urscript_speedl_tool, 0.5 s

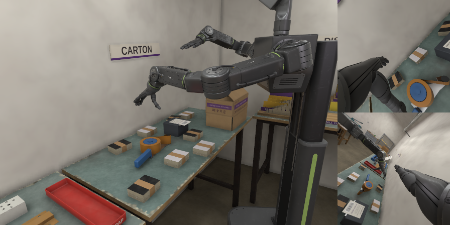R 143 73 1352, -25 94 -24, -67 -35 -65, 25, tips 47 87 63, 22 121 81, 3 129 86, -15 122 82, -33 103 71. L -107 298 1024, 0 100 0, 74 0 -68, 81, tips 13 31 89, 18 -110 90, 3 -110 91, -10 -111 88, -26 -106 69. Base. Camera 531, -1 30 95, 100 4 0

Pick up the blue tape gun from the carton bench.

speedl(in_tool([0.000, -0.032, 0.084, 0.00, 0.00, 0.00]), a=5) # right
rq_move(176) # right
set_thumb([0.000, 0.000, 0.000]) # right
set_index([0.000, 0.000, 0.000]) # right
set_middle([0.000, 0.000, 0.000]) # right
set_ring([0.000, 0.000, 0.000]) # right
set_little([0.000, 0.000, 0.000]) # right
speedl(in_tool([0.000, -0.001, 0.089, 0.00, 0.00, 0.00]), a=5) # left
rq_move(0) # left
set_thumb([0.000, 0.000, 0.000]) # left
set_index([0.000, 0.000, 0.000]) # left
set_middle([0.000, 0.000, 0.000]) # left
set_ring([0.000, 0.000, 0.000]) # left
set_little([0.000, 0.000, 0.000]) # left
set_base([0.000, 0.000, 0.000])
